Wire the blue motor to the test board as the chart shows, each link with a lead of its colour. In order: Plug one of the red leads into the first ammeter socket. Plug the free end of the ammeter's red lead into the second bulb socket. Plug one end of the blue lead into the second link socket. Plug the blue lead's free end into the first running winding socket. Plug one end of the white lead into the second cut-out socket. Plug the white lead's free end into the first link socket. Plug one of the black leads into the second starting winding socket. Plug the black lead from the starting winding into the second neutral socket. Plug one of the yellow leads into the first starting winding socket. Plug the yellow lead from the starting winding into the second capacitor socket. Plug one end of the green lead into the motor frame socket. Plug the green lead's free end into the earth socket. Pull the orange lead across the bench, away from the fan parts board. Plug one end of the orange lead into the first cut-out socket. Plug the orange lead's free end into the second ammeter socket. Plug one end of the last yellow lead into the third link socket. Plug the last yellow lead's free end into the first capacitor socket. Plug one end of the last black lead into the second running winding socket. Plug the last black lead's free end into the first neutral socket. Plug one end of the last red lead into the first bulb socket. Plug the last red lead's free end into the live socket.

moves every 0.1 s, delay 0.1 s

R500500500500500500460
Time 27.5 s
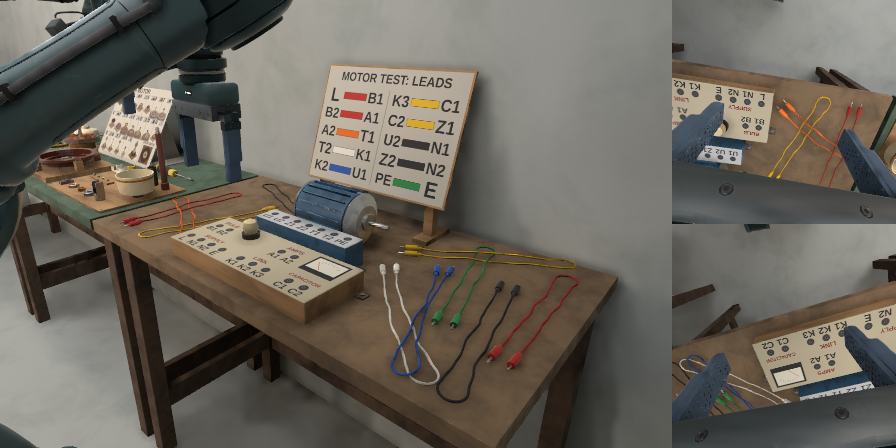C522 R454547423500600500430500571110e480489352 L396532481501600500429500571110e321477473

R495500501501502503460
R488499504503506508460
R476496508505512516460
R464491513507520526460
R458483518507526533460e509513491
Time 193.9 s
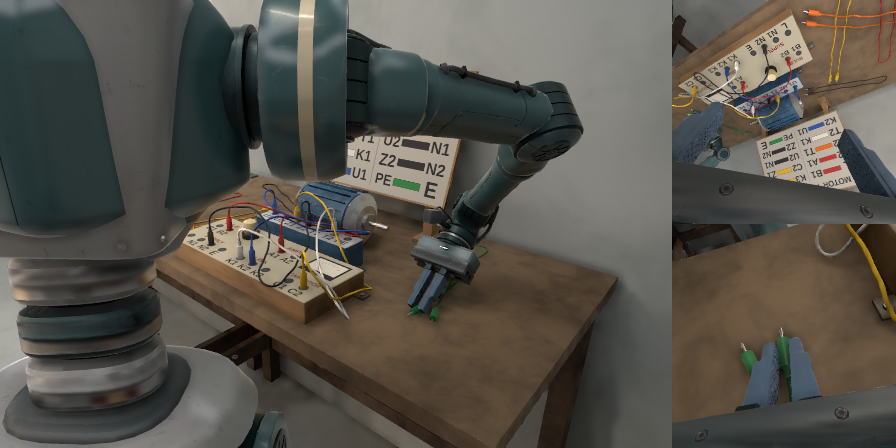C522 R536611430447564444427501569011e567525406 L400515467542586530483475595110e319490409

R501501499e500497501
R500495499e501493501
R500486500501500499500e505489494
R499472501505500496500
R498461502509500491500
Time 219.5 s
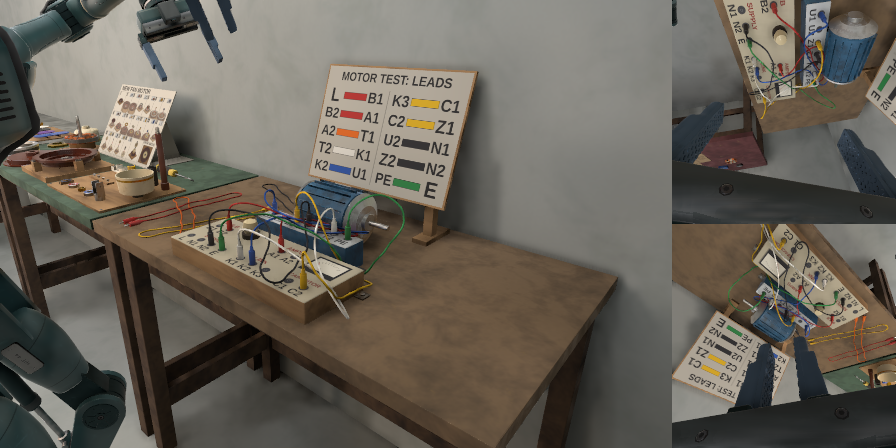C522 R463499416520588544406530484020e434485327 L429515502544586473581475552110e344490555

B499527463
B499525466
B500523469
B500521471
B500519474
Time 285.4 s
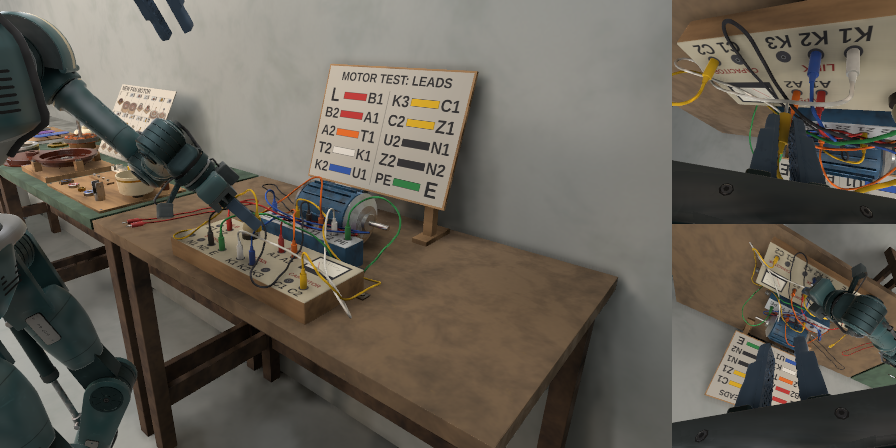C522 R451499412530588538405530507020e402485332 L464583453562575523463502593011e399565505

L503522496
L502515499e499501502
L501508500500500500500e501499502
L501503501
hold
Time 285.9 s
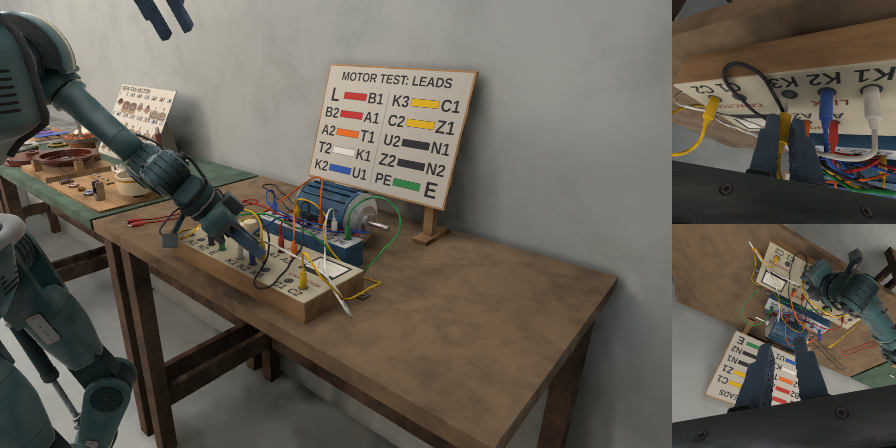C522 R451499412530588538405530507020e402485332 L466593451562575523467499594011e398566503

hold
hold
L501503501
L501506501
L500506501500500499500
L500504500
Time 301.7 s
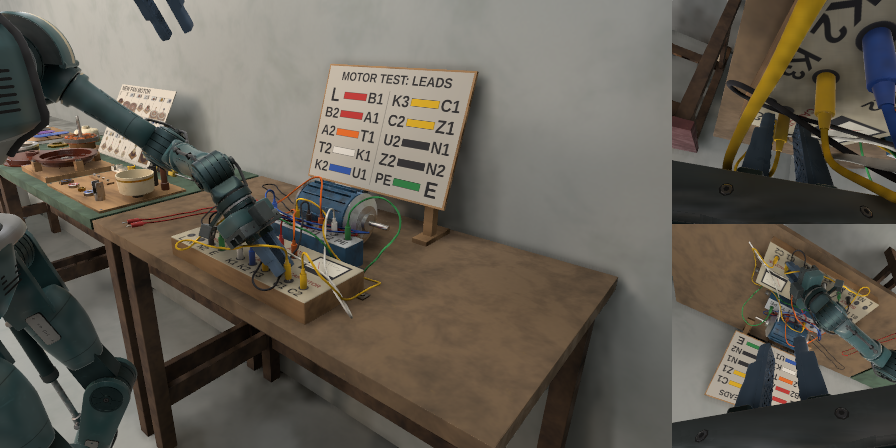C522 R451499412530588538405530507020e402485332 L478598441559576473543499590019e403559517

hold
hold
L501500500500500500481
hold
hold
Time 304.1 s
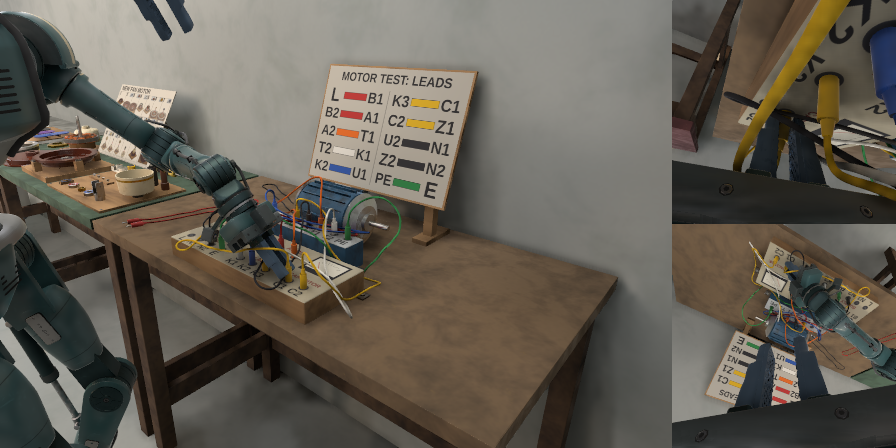C522 R451499412530588538405530507020e402485332 L479599441559576473543498590011e403559516

hold
hold
L498498501
L494493503
L489483505
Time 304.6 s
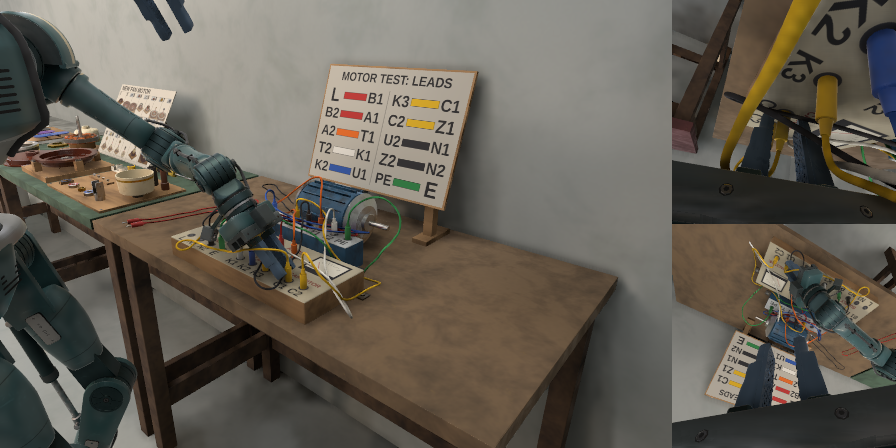C522 R451499412530588538405530507020e402485332 L478598441559576473543499590020e403559518

L483472508
L483463509498497501500
L488458508494493502500e504491511
L495461515489489505500
L499472529484484508500
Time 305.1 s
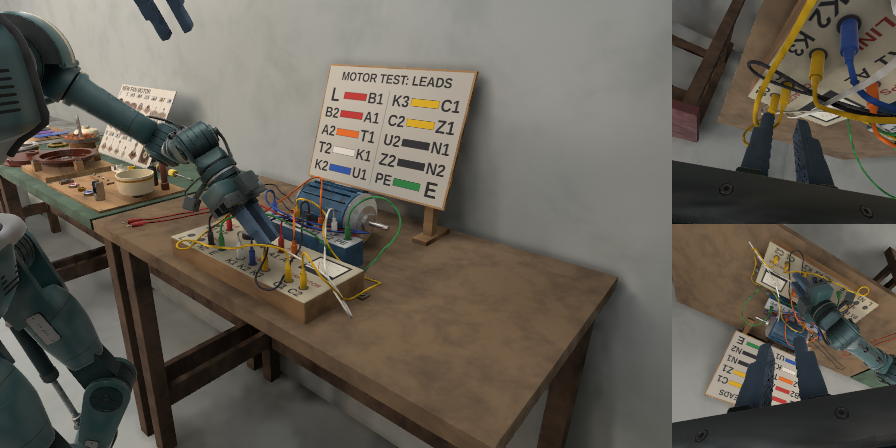C522 R451499412530588538405530507020e402485332 L471583445559576473539503592020e403557523

L500483540481481509500
L501490545480480510500
L501494546480480510500
L501497545481480510500
L502499546481480510500
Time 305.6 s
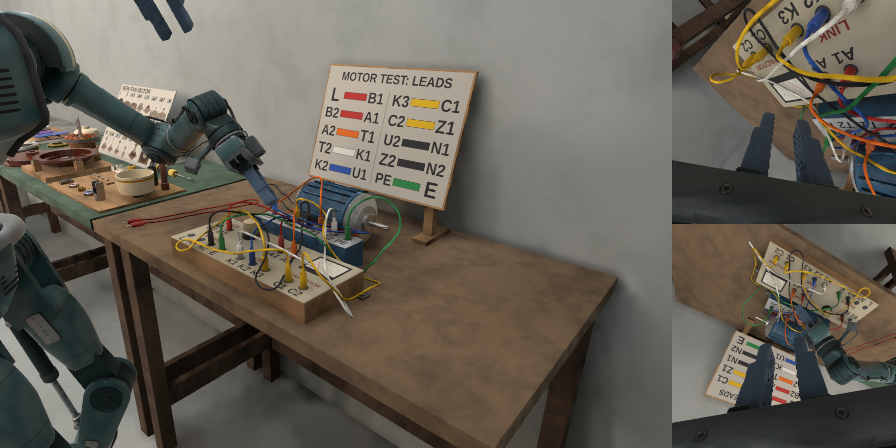C522 R451499412530588538405530507020e402485332 L471573468558574466498542591020e391561539

L502500546481480511500
L502500546481480511500
L502499546481481511500e480501520
L502499547481481512500
L502499547481481512500
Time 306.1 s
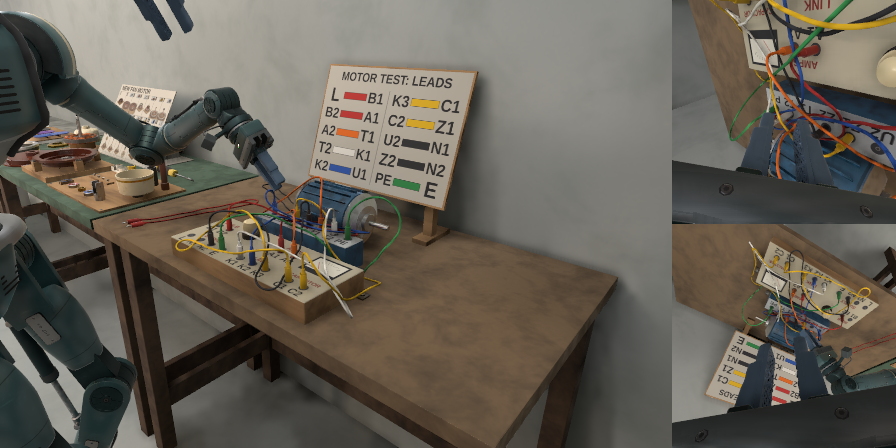C522 R451499412530588538405530507020e402485332 L471573493557573461458566562020e380563549

L501499546481480512500
L502499547482481513500
L502499547482481513500
L502499547481481513500
L502500547481481513500
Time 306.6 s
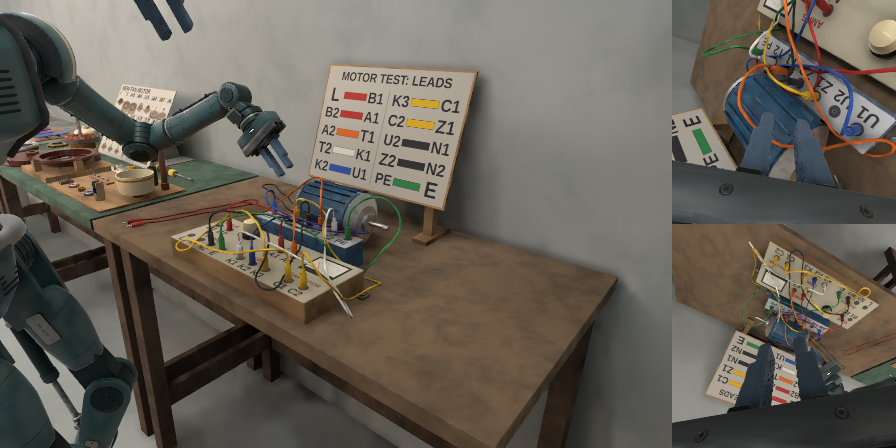C522 R451499412530588538405530507020e402485332 L471572518555571456427567515020e372562555

L503502547482482514500
L503508546482482514500
L503513545482482514500
L503522540482482515500
L504530534482482515500
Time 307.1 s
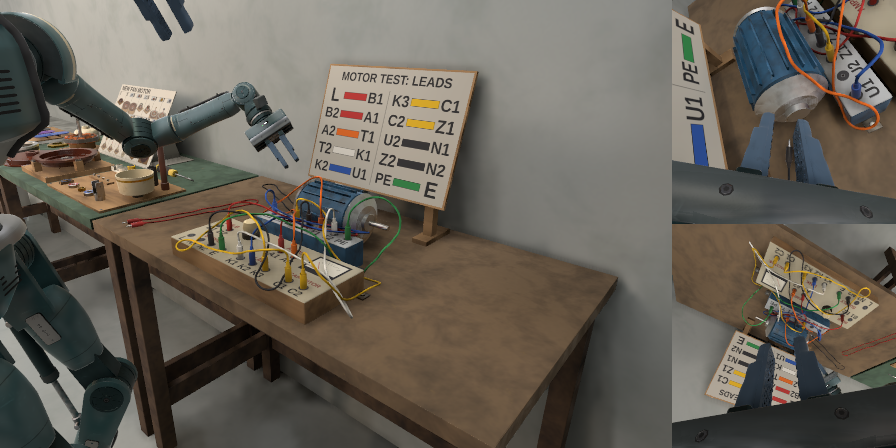C522 R451499412530588538405530507020e402485332 L472575541554568451416546472020e372561557

L504537526482482515500
L504541518483482515500
L504540510485485514500
L503534505488488511500
L502525501493492507500
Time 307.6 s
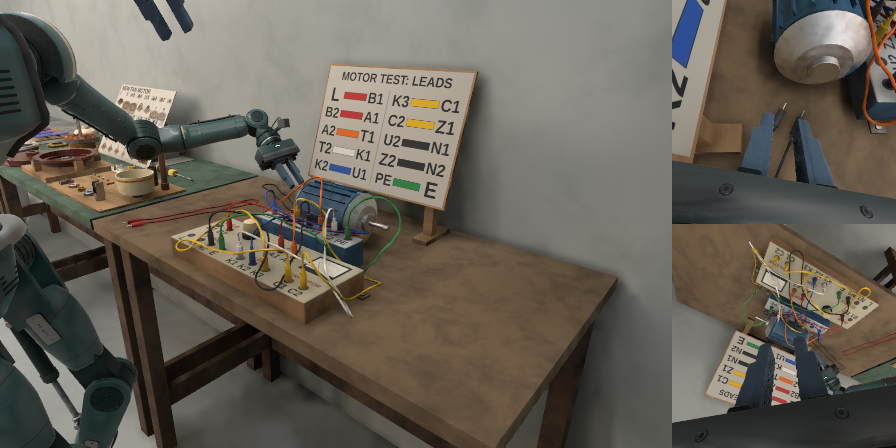C522 R451499412530588538405530507020e402485332 L473594553552565445424507436020e376562553

L501516500
L501509500
hold
hold
hold
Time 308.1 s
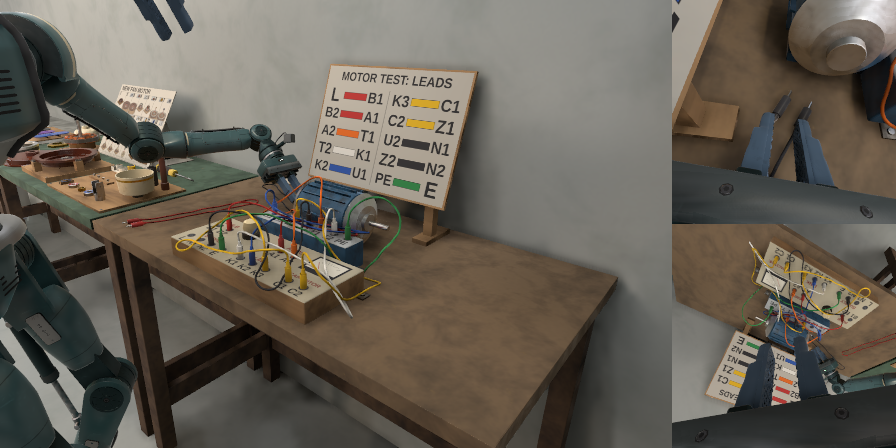C522 R451499412530588538405530507020e402485332 L474602554552565445428499430020e378562551

L507501493500500500504
L515503486
L518510482
L516516483
L510518490
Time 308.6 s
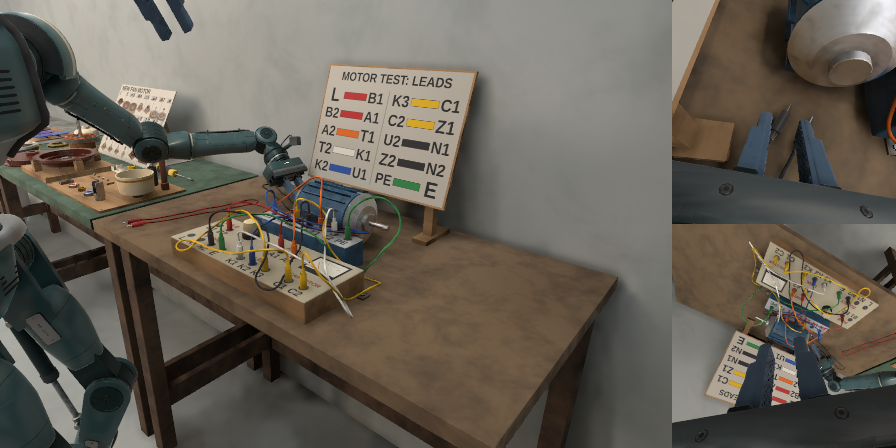C522 R451499412530588538405530507020e402485332 L480605548552565445428498430024e384562547

L504516497
L500512500
L500508500
L500504500
L500502500
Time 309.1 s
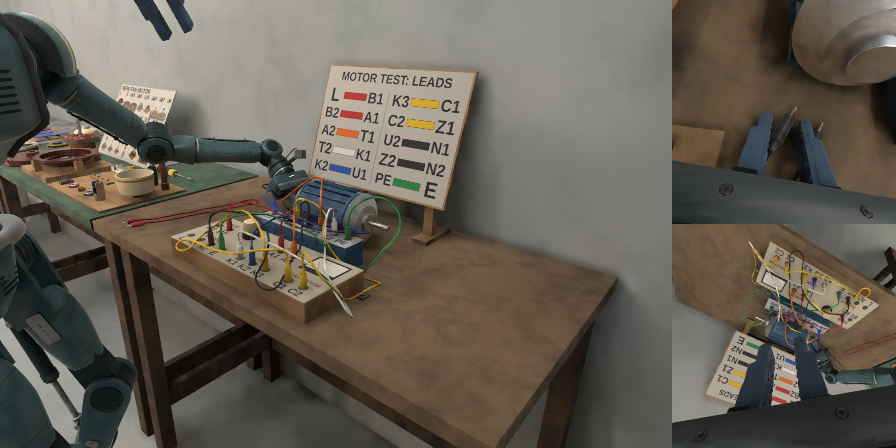C522 R451499412530588538405530507020e402485333 L482612546552565445428499430024e386561545

hold
hold
hold
L500502500500500500476
hold
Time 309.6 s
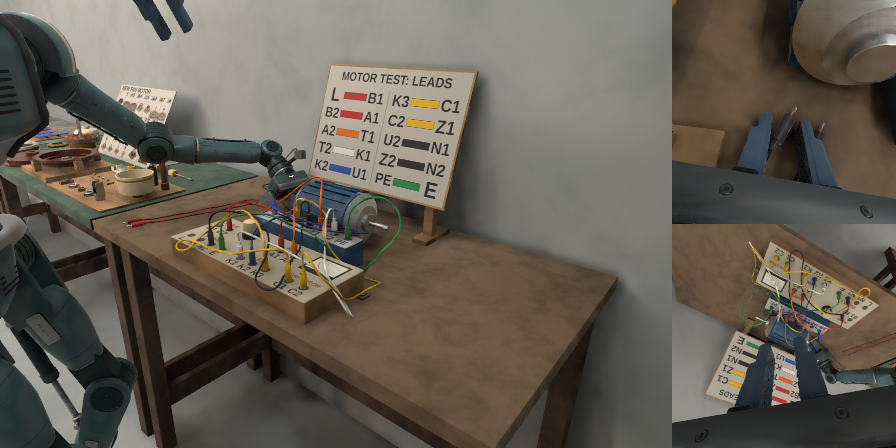C522 R451499412530588538405530507020e402485332 L482612546553565445428499430023e387561545

hold
hold
L499500501
L497495503
L495486506502501499500
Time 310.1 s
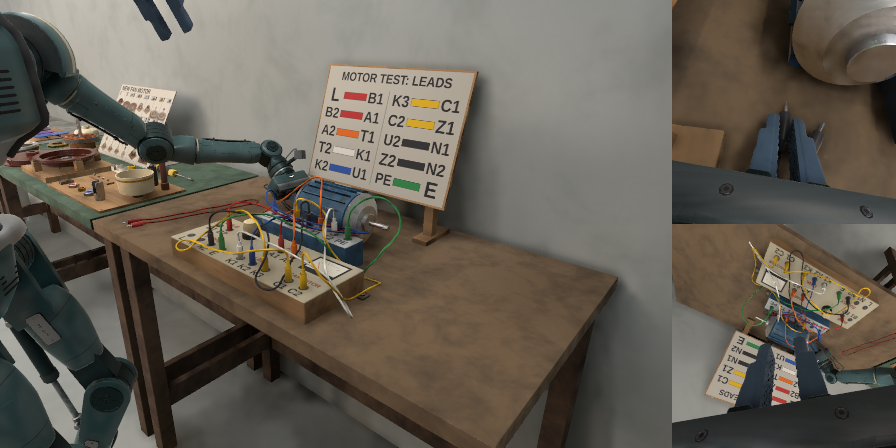C522 R451499412530588538405530507020e402485332 L482612546553565445428499430011e386561545

L493475508506503496500
L492467508511506493500
L492464505517510490500
L494463504521512487500e481496518
L496462503522513487500
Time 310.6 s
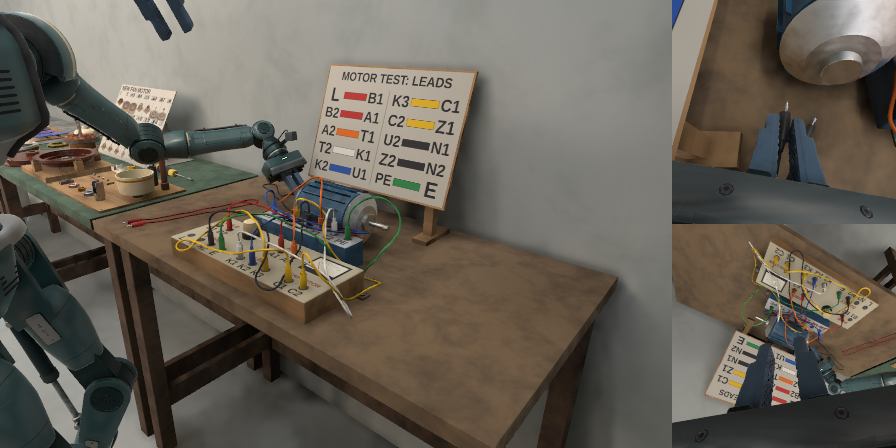C522 R451499412530588538405530507020e402485332 L478598550554568451423517438011e378563551

L497462501523514488500
L497462499523514489500
L497462498523514490500
L497463495524514491500
L496465489524514492500
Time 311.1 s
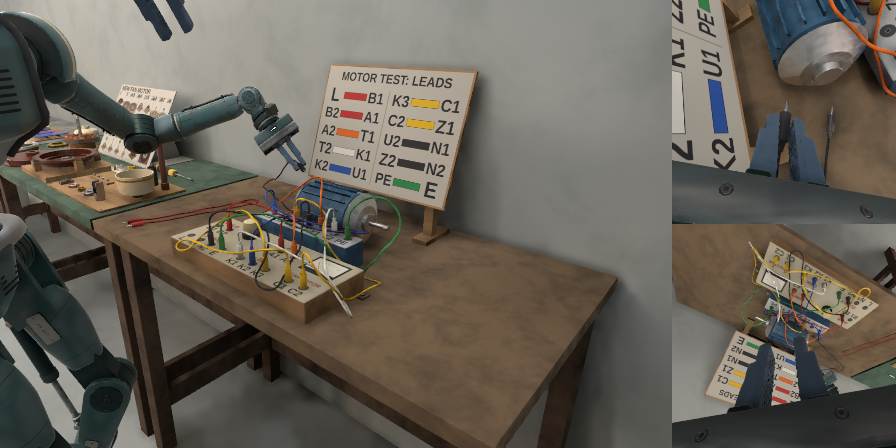C522 R451499412530588538405530507020e402485332 L476577551559574468419554475011e372558559

L493468482524515493500
L492474476524515494500
L491481470524515495500
L489488466524515496500
L488493465524516497500
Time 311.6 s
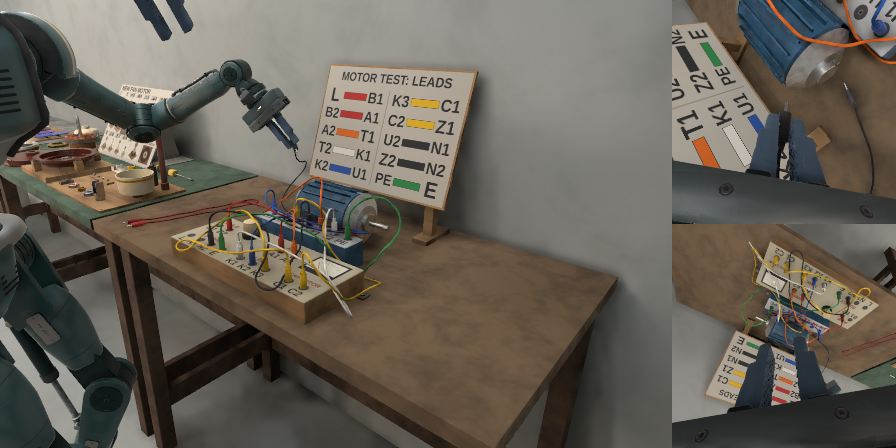C522 R451499412530588538405530507020e402485332 L473562540562577486427563525011e373552563

L489499464525516498500
L490504463525515499500
L491510464524515500500
L493518468524516501500
L496525473524516502500
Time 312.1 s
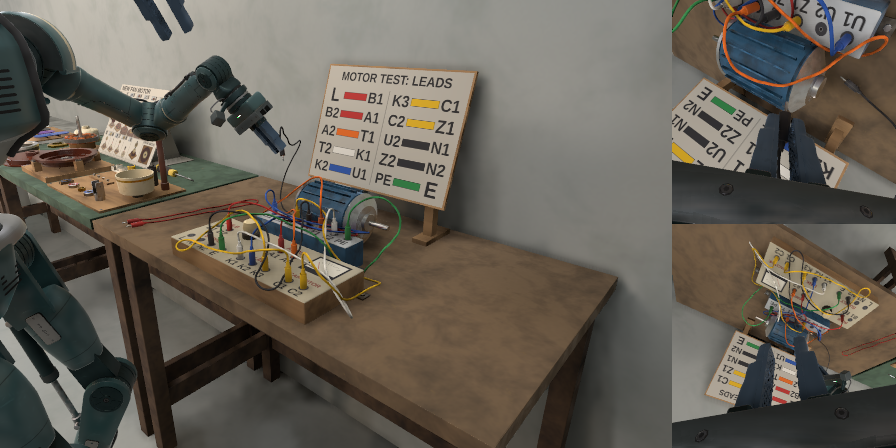C522 R451499412530588538405530507020e402485332 L467562521562578505442541571011e380551560

L500531479524515503500
L502535486523514504500
L504537492518511503500e506503492
L505535496512507502500
L505529499
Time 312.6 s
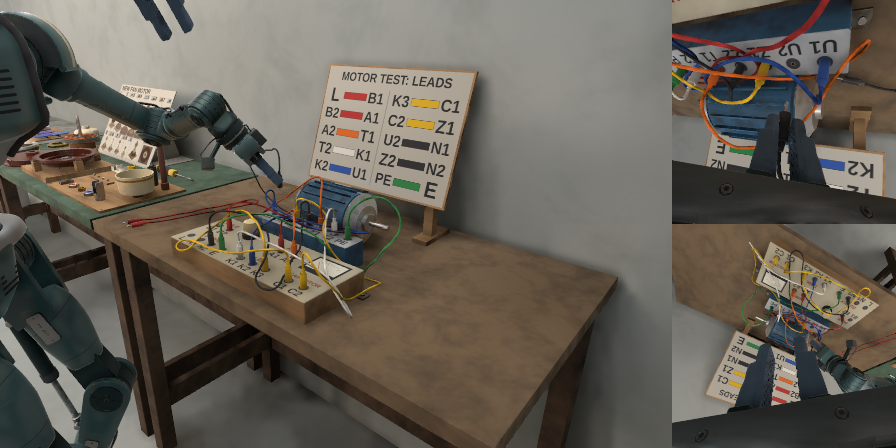C522 R451499412530588538405530507020e402485332 L468579511561577521463503593011e386553554

L504522500501501500500
L503515500
L502509500
hold
hold
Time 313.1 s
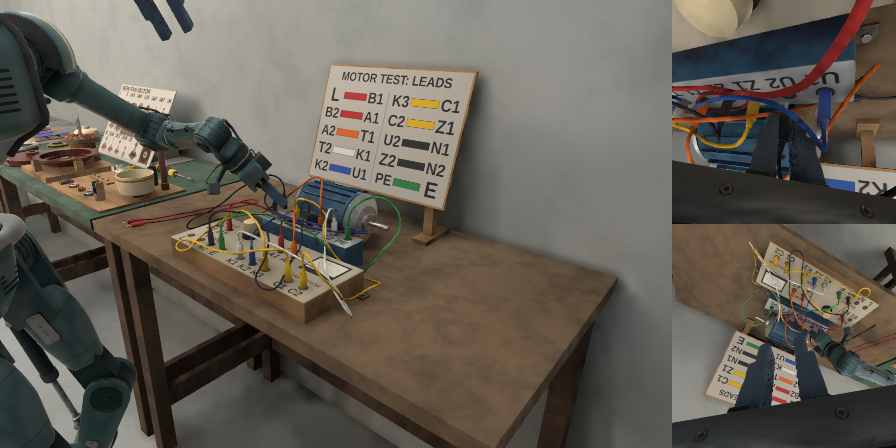C522 R451499412530588538405530507020e402485332 L470590511561576523466498594011e385556552

hold
hold
hold
hold
hold
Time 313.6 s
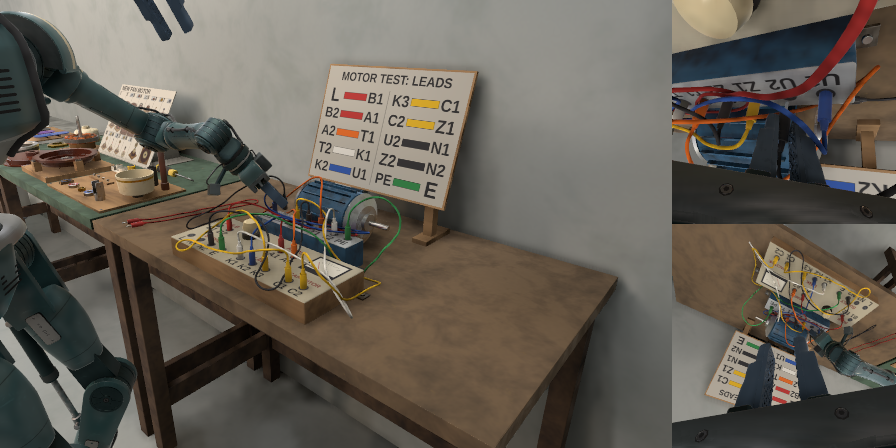C522 R451499412530588538405530507020e402485332 L470590511561576523466498594011e385556552

hold
L500502500
L500503500
L500504500
L500504500
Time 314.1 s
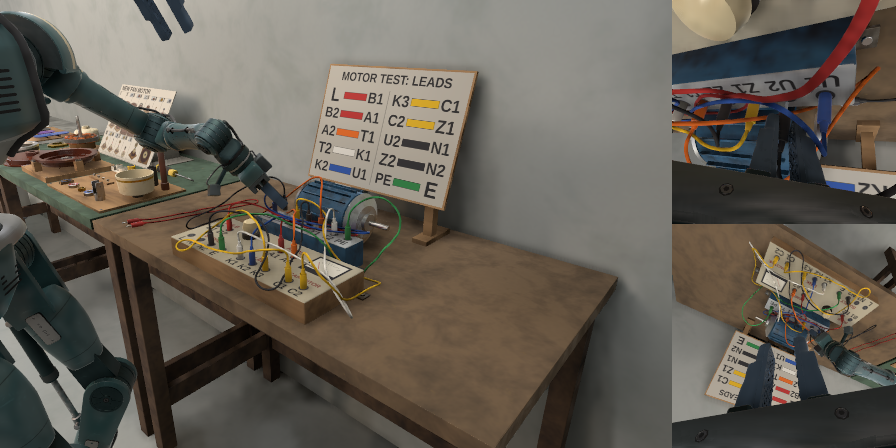C522 R451499412530588538405530507020e402485332 L470591511561576523466498594011e385556552

L500505500
L500506500
hold
hold
hold
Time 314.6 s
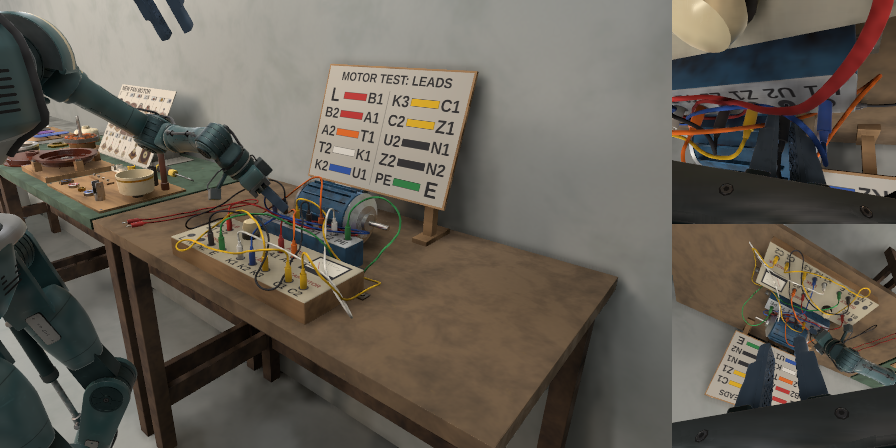C522 R451499412530588538405530507020e402485332 L470593511561576523466499594011e384557552

L500505500
L499509500
L499512500
L499513500
L499514500500500502500
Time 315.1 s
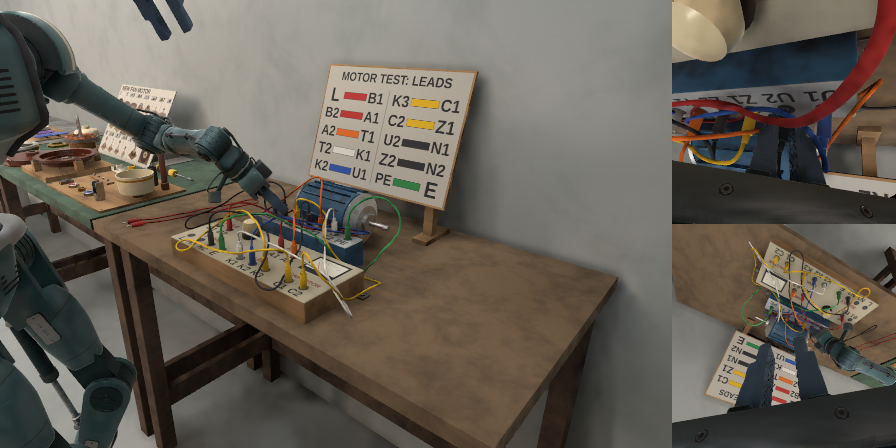C522 R451499412530588538405530507020e402485332 L470594511562575523466499594011e383558551

L499516500
L499515500
hold
L499508500
L499504500
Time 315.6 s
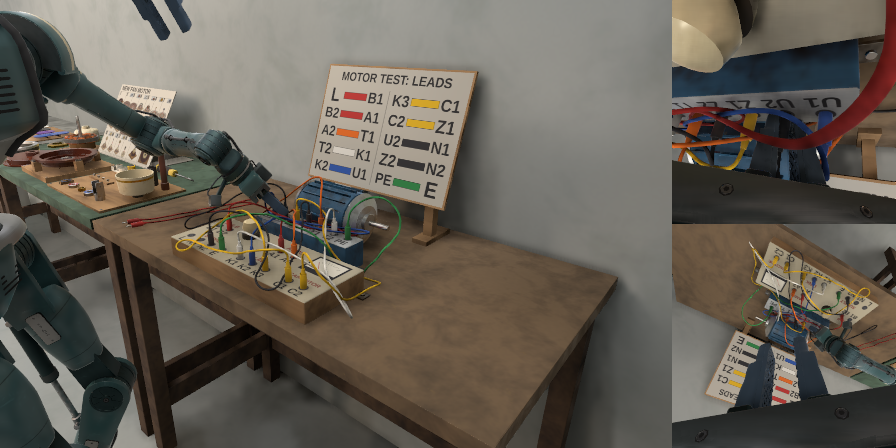C522 R450499412530587538405530507020e402485332 L470595511562574524466499594011e383558551

L499502500
L499500500
hold
hold
L499500500500500501510
L498500500500500501509
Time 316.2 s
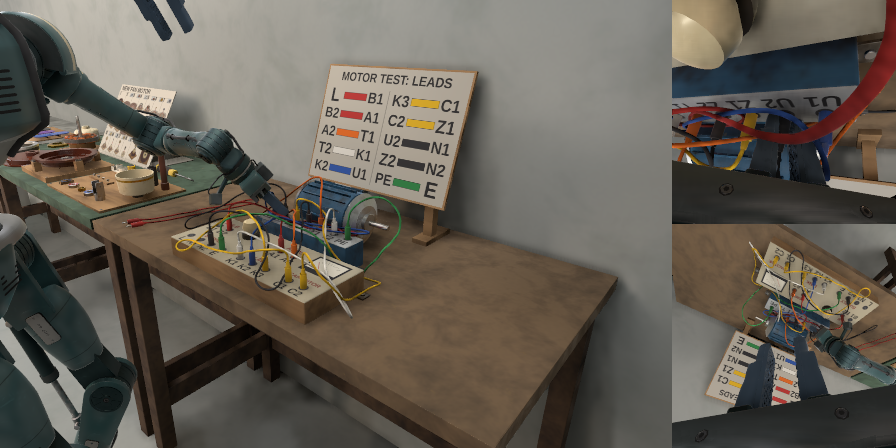C522 R451499412530588538405530507020e402485332 L470595511561576523466498594011e384558551

hold
L500500500500500500500
L499498500
L496495499
L492490498e500495505
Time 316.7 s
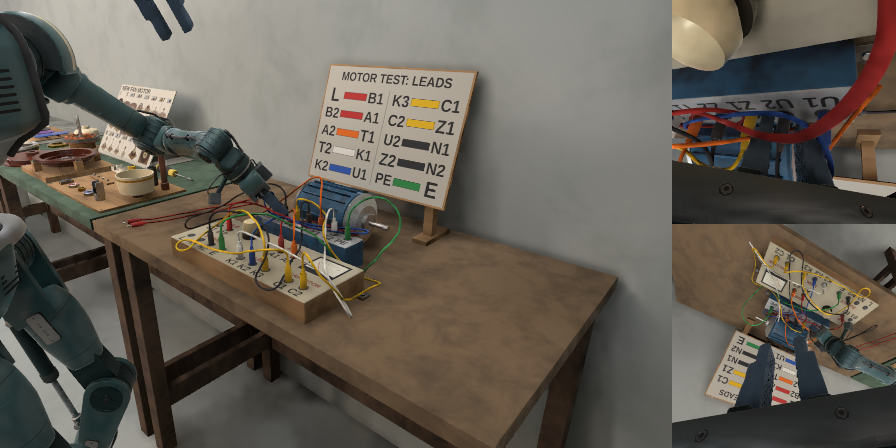C522 R451499412530588538405530507020e402485332 L469595511561576523466498594020e384558551

L488484496
L486479495497498499500
L486475495492495498500
L489474496486491497500
L493473499480487496500
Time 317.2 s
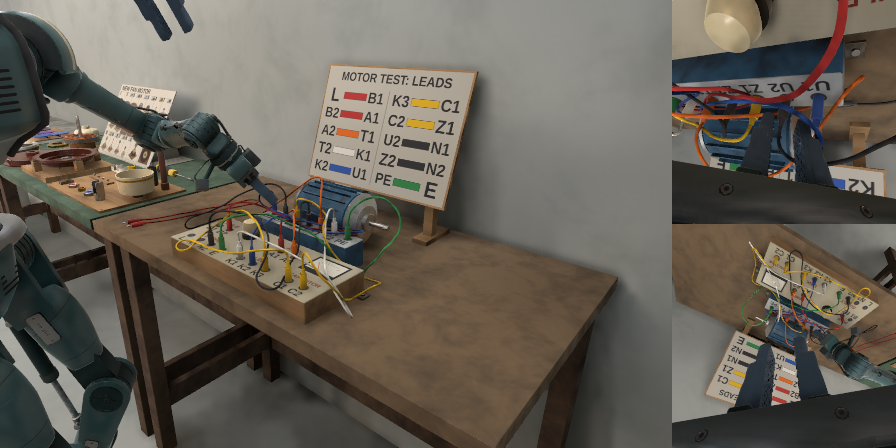C522 R451499412530588538405530507020e402485332 L463584508561576520462507592020e382556554

L496475506476484496500
L497481516475483497500
L497487524475483498500
L496492527475484499500e474497518
L496495528475484499500e472496518
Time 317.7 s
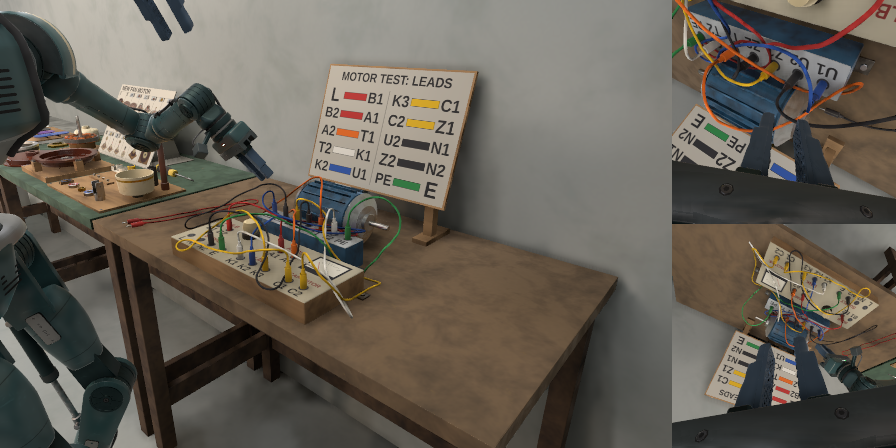C522 R451499412530588538405530507020e402485332 L460574514563578506441543568020e374557558

L496496528475483500500e472497515
L496497529475483502500
L496498529475484503500
L496499529475484503500
L496499529475484504500
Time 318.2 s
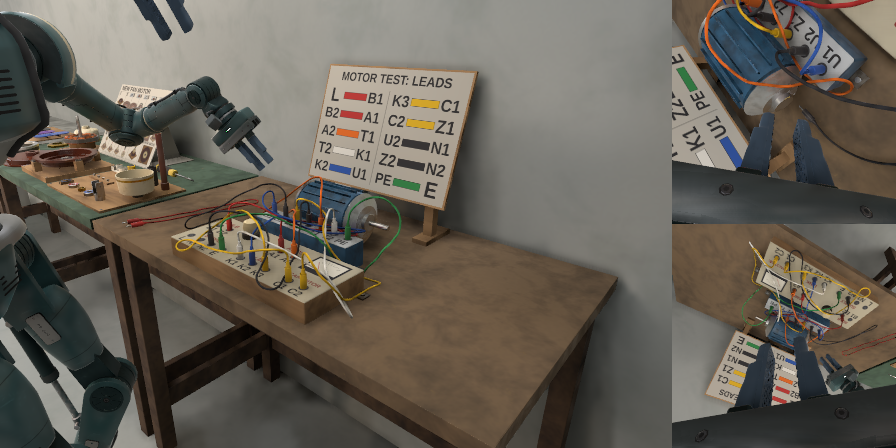C522 R451499412530588538405530507020e402485332 L458572529563577489426564521020e360555566

L496500529475484505500
L496502529476484506500
L496505529476485507500
L497507528476485508500
L497511527476485509500
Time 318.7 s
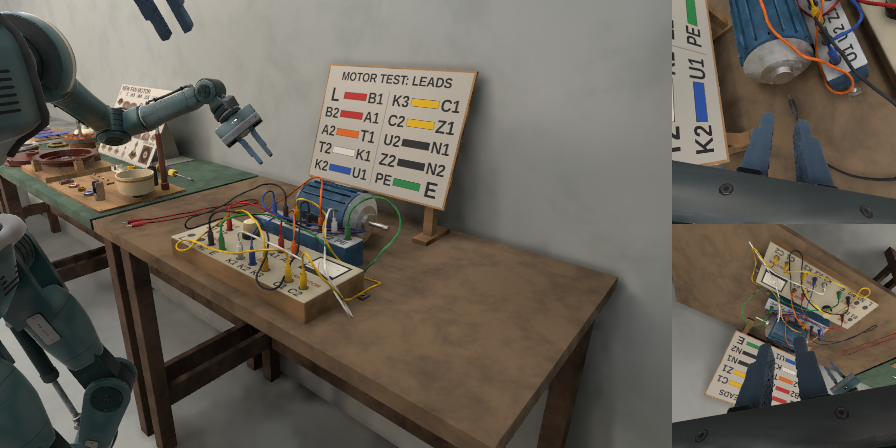C522 R451499412530588538405530507020e402485332 L455572545562573473422554468020e350556567

L498515524476486509500
L499519521476486510500
L500523516476486512500
L501523510479488511500
L502521505485491509500
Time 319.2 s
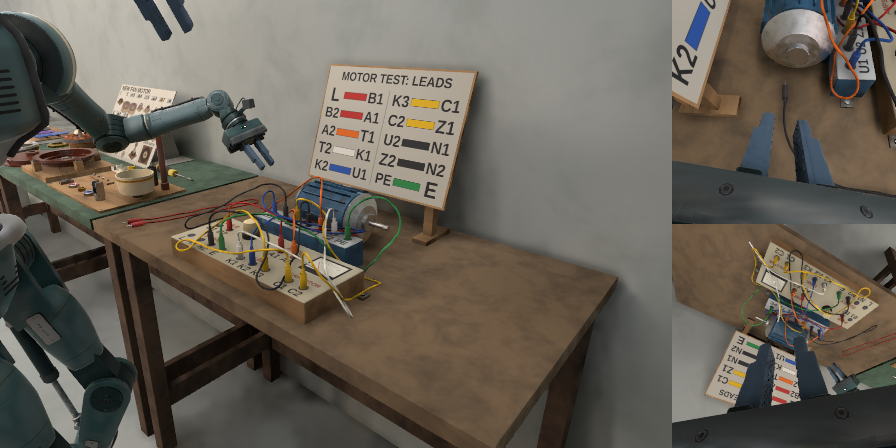C522 R451499412530588538405530507020e402485332 L454581557559568456430516430020e350560564

L501516501491494506500
L501510499
L501505500
L500502500500500500500
hold
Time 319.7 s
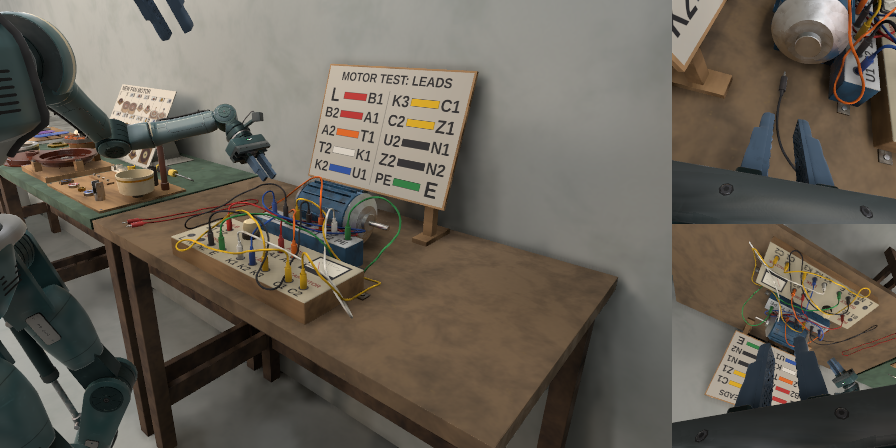C522 R451499412530588538405530507020e402485332 L455588558558565451437498423020e352562562

hold
hold
L509505493
L517510486
L521512483500499500500
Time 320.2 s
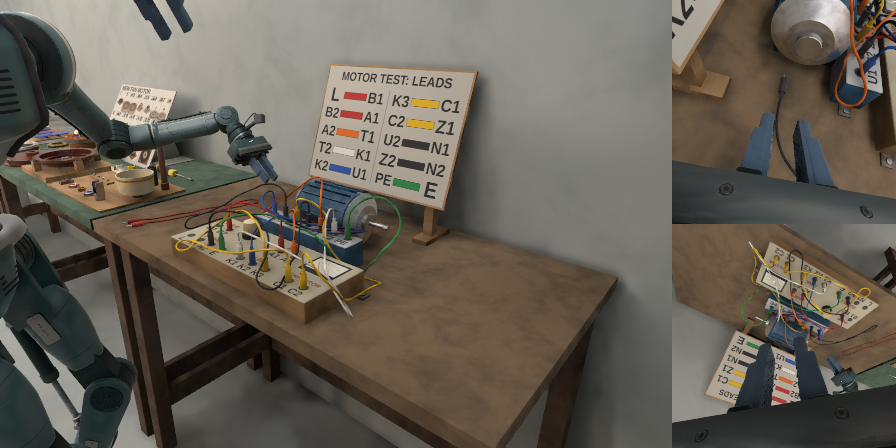C522 R451499412530588538405530507020e402485332 L457590556558565451437498423020e353563561

L521513484
L520515483
L520516484501499499500
L520518484
L520519484
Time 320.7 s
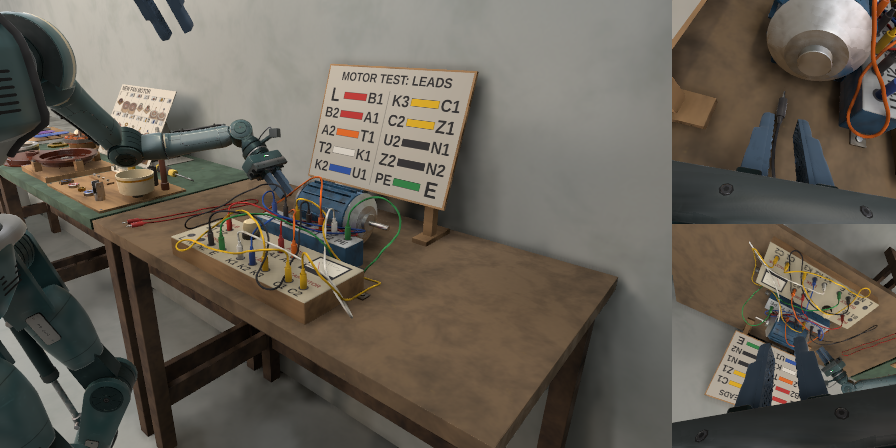C522 R451499412530588538405530507020e402485332 L468598547559565452438499422020e363566555

L520521483
L519521484500499500500
L511519490
L503516497
L500512501
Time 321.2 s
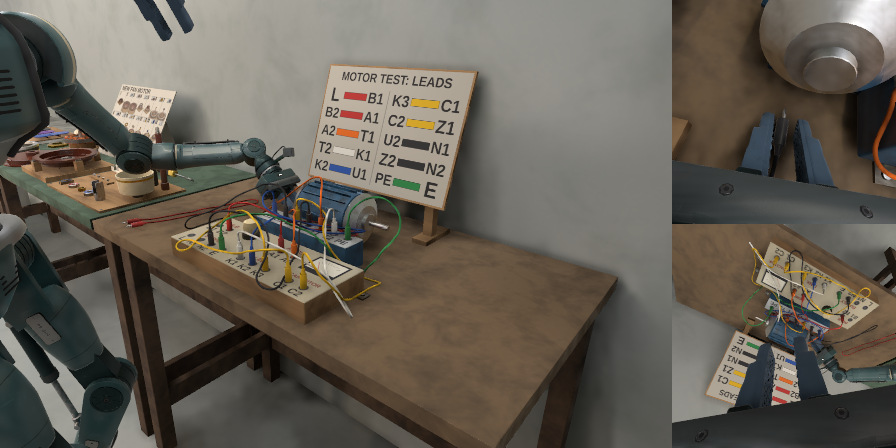C522 R451499412530588538405530507020e402485332 L477609540559565453438499421020e372569547

L500508500
L500504500
L500502500
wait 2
L500502500500500500480
hold
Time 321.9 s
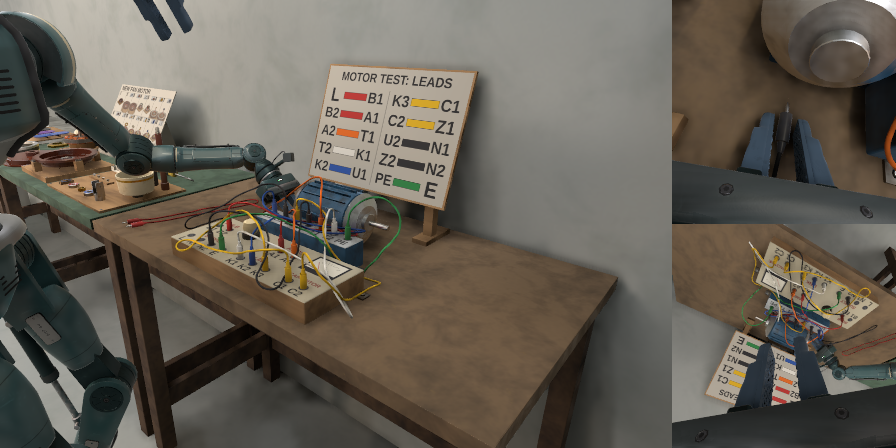C522 R451499412530588538405530507020e402485332 L477612540560565453438499421019e372570546

hold
hold
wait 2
L498499502
L494494505
L489483509503501499500
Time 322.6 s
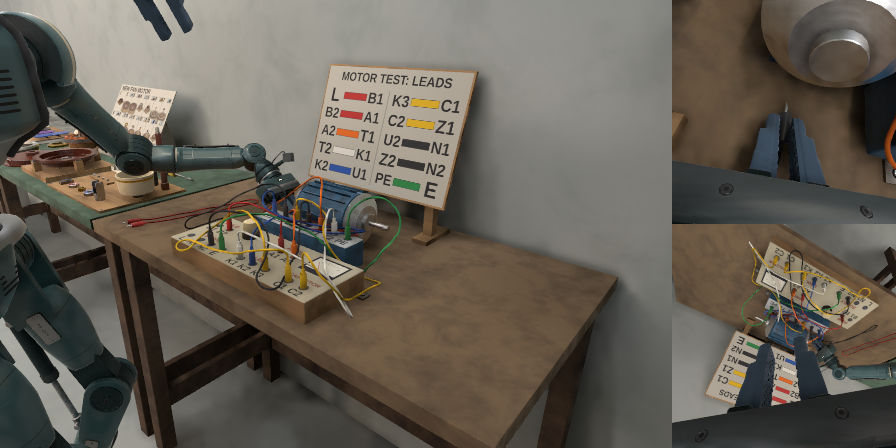C522 R451499412530588538405530507020e402485332 L476611540559565453439499421011e371570547

L485470511508504496500
L484461511515507494500
L487457509522510492500
L491455504525513491500
L492454498526514491500e494479522
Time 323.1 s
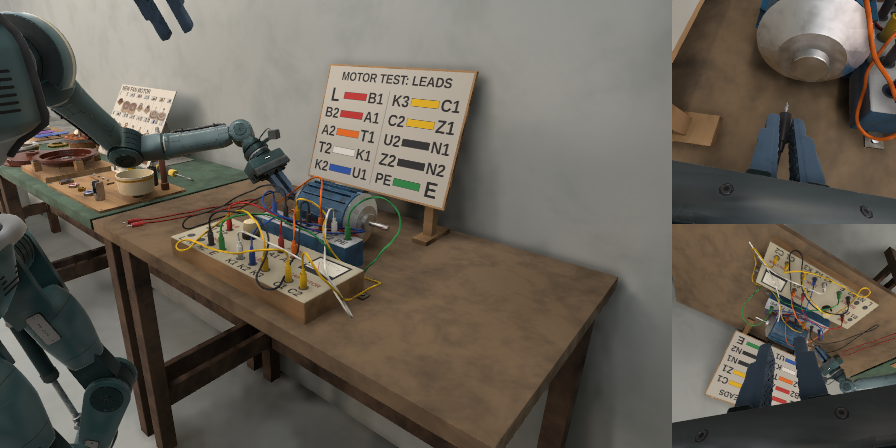C522 R451499412530588538405530507020e402485332 L469593546561571464431526432011e361564558

L488458490527514493500
L482464480527514494500
L477474471527515495500
L473484465527515496500
L471491462527515498500
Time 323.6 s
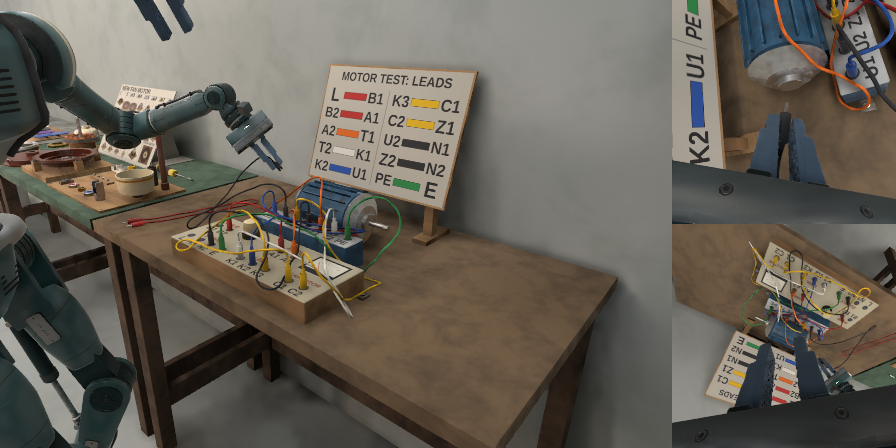C522 R451499412530588538405530507020e402485332 L462575538562576483423556471011e358556565

L471495461526515499500
L471499461526516500500
L471501461527516502500
L471502461527516503500
L471502462526515504500
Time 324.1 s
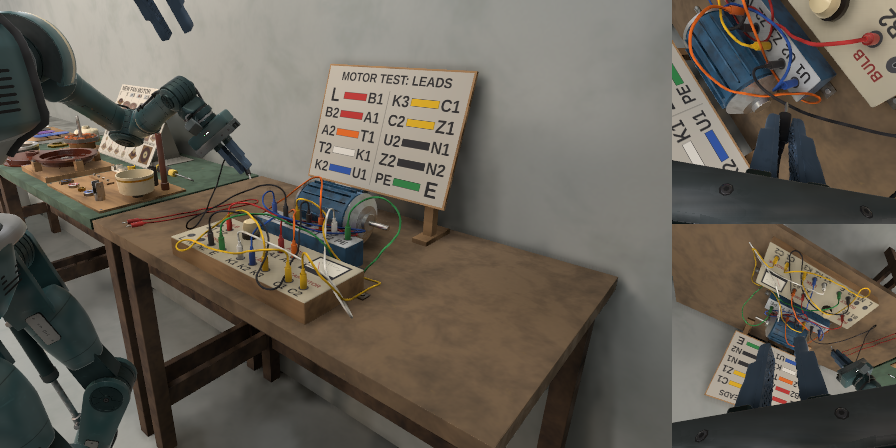C522 R451499412530588538405530507020e402485332 L445572515561579507423556530011e367557562

L475501468522513504500
L483501478516509504500
L488502485511506503500
L490501486509506503500e518498490
L490500484509506503500e526485496
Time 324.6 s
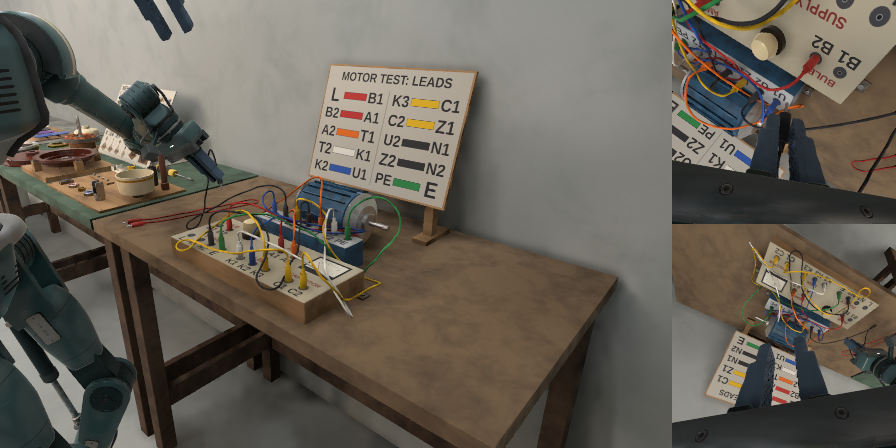C522 R451499412530588538405530507020e402485332 L434573501558578522429537560011e379560553

L489502484509506503500e539461503
L488505483510507504500e548444502
L487508484512507506500e549442490
L486509483513507506500e546447477
L487512483513507506500e539458466
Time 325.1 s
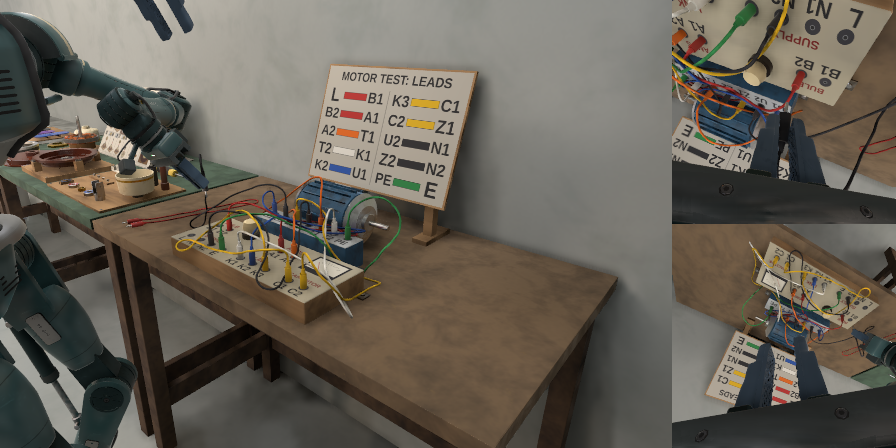C522 R451499412530588538405530507020e402485332 L428574492556577530435518574011e403534548

L489524482513507506500e533470461
L494534485512507506500e524483461
L501534493507504504500e513492475
L505528500e503501492
L505519502e499504500
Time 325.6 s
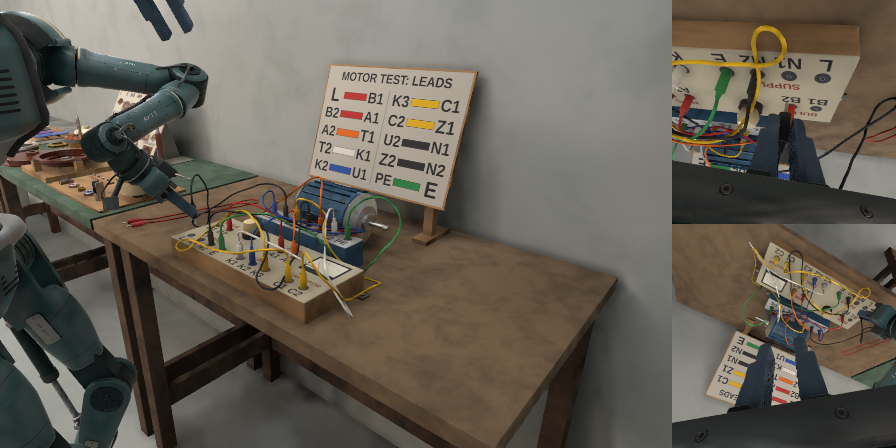C522 R451499412530588538405530507020e402485332 L426587485554575539443499582011e414525534

L503511502
L502505501
hold
L500500500
hold
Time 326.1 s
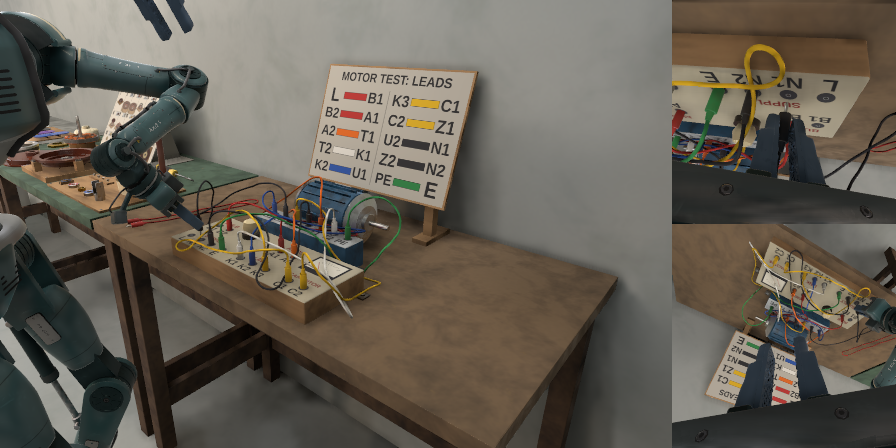C522 R451499412530588538405530507020e402485332 L427593486554575538443499582011e414527534

hold
L500502499
L499505499501500500500
L499505500
L500504500
L500505500
L500506500
